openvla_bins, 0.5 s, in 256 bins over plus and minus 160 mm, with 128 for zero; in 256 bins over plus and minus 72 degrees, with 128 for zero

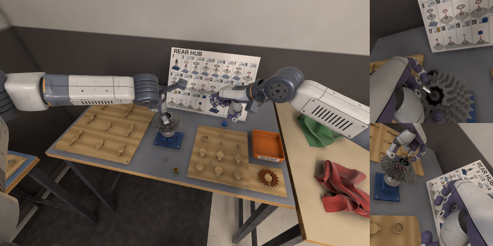R 127 -35 597, -15 59 80, -72 -62 32, 30, tips 16 16 107, 16 79 108, 6 44 75, -10 40 66, -21 39 60. L -73 -29 666, 21 68 71, 22 67 -71, 36, tips 16 -12 111, 16 -81 112, 6 -45 63, -10 -43 56, -22 -42 51. Base. Head 13 45. Camera 596, 0 -70 -71

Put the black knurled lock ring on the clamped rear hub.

128 128 128 128 128 128 81 128 128 128 128 128 128 128 128 128 128 128 128 128 128 128 128 122 121 127 128 128 78 128 124 122 127 131 123 128 129 136 128 130 136 128 130 134 128 128 128 128 128
